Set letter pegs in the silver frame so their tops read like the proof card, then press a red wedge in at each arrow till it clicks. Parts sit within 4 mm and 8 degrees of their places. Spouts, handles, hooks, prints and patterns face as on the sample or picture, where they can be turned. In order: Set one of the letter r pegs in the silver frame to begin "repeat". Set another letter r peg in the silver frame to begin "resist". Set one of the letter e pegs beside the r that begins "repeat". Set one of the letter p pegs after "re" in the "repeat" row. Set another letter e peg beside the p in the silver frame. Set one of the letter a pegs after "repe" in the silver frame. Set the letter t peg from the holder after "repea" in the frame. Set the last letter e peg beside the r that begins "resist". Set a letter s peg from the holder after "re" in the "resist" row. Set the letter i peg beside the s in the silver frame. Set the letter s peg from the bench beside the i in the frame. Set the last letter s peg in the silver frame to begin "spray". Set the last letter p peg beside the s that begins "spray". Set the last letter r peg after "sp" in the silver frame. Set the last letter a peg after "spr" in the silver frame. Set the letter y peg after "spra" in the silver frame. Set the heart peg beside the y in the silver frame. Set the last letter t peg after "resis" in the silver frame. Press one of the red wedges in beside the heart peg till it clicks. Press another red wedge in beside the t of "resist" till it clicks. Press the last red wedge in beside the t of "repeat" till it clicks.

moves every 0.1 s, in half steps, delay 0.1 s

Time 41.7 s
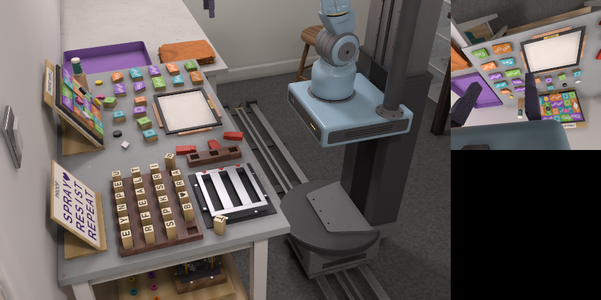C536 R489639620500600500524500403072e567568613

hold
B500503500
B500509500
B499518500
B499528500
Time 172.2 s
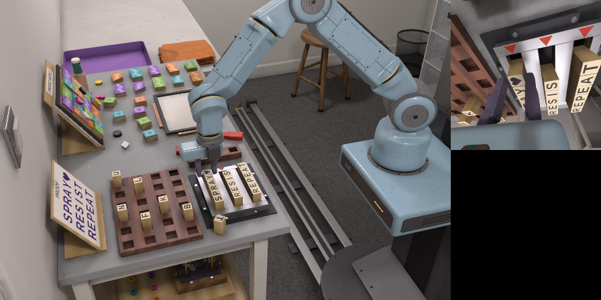C536 R488696492501600500597499525029e545596521

R506462467500516500500
R508482444502524500500
R512494429502530500500
R514500421500534500500
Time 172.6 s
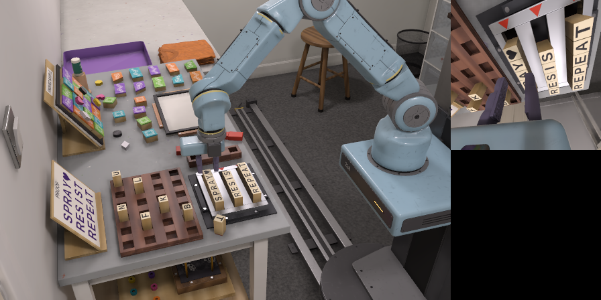C536 R490689483500600500599500512029e549593516

R513504423500534500500
R513504423500534500500
R514504419500536500500
R514504421500534500500
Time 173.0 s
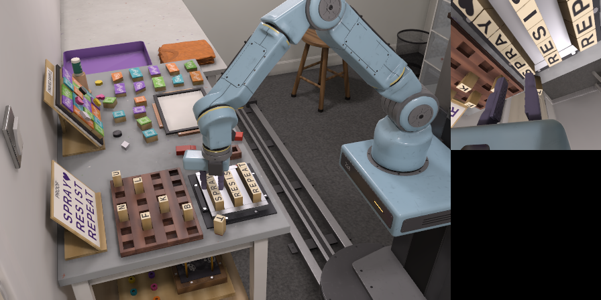C536 R493690466500600500599500485029e549593504

R513506425500532500500
R511508433502530500500
R508512452500520500500
R504514474500512500500
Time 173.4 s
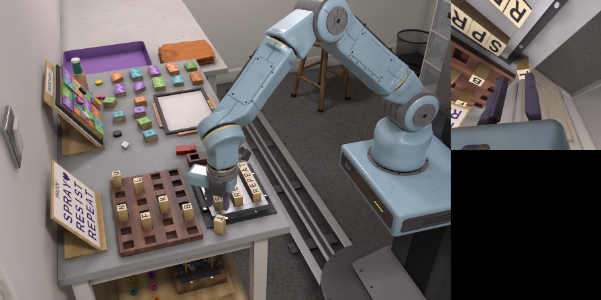C536 R495692450500600501593501463029e550596492

R500508492
R501504496
hold
hold
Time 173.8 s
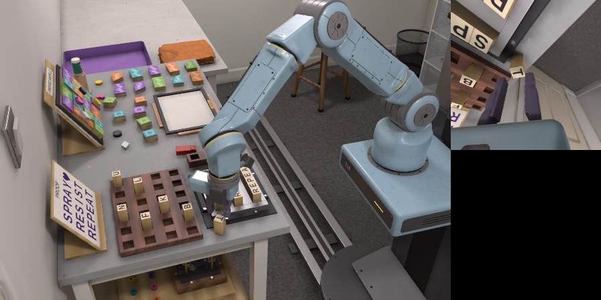C536 R496693448500600501591501460029e550598490

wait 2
R500506500
R500516500
R498528500
R496532499
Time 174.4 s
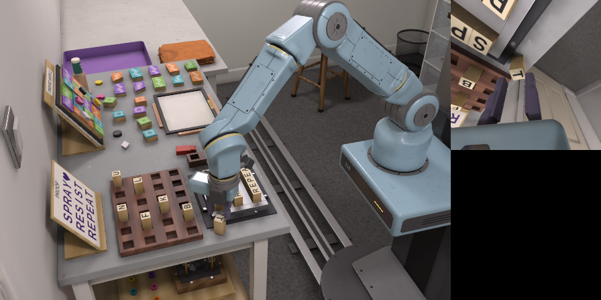C536 R496695448500600501591501460029e549598489

R496526501
R498518501
R498510501
hold
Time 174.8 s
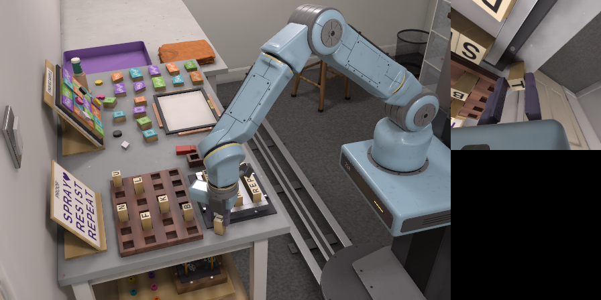C536 R495700448500600501592501460029e547601488

hold
R500498500498502500472
hold
R500500500500500500500
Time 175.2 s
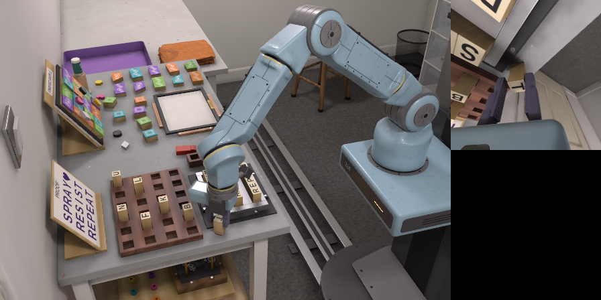C536 R495701448500600500591500459028e546602489

hold
hold
hold
hold
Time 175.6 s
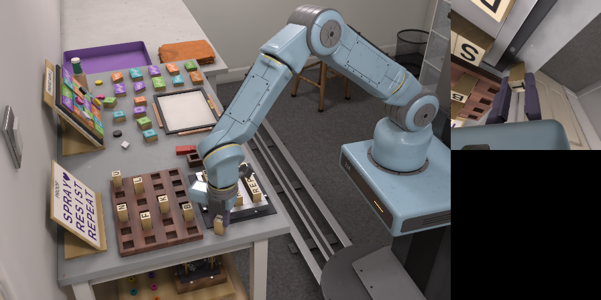C536 R495701448500600500591500459020e546602489

hold
R500488500
R500472500
R500448500
R501432502500502500500
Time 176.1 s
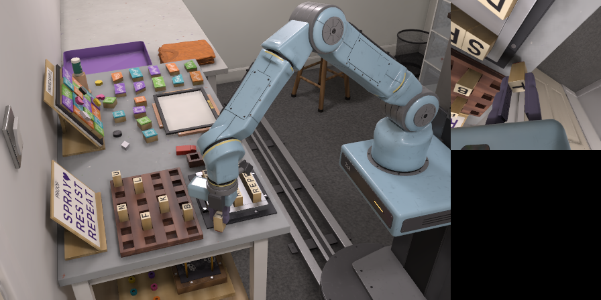C536 R495697448500600500591500459020e547600489

R501432511500512500500
R499448518500526500500
R497472526500540500500
R498488531500550500500
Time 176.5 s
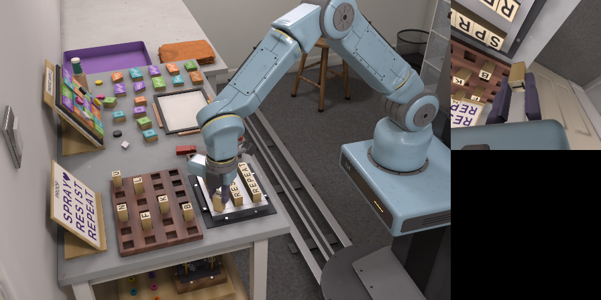C536 R495684451499600500585501447020e553594492

R499498535500554500500
R499502537500554500500
R499502537500554500500
R499504537500554498500e505492512
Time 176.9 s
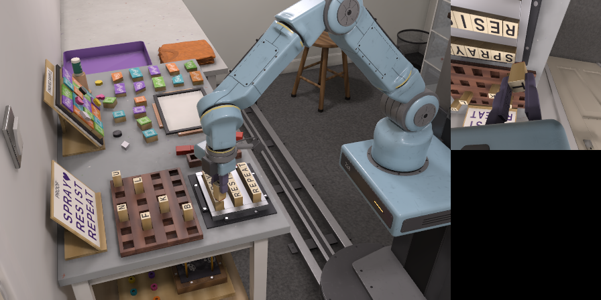C536 R495683459499600500557501418020e556591493

R499502535500554498500
R499502537500554500500
R499500535500554500500
R499502535500554500500
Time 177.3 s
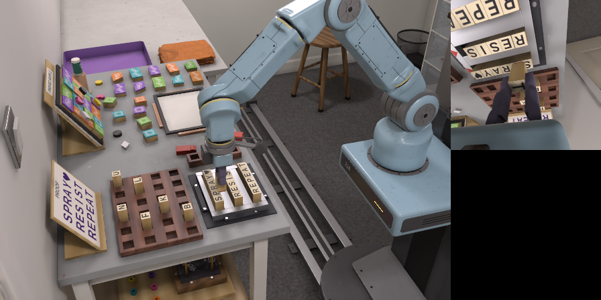C536 R494684467500600500519500402020e557589495

R499502535500552500500
R499502535500554500500
R499502537500554500500
R499502537500554500500
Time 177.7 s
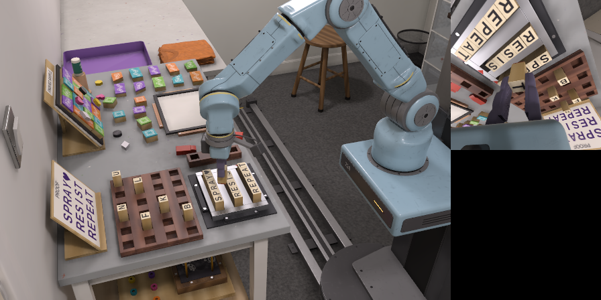C536 R494684474500600500477500403020e559588495

R499500535500554500500
R499502535500554500500
R499502535500552500500
R499502535500552500500
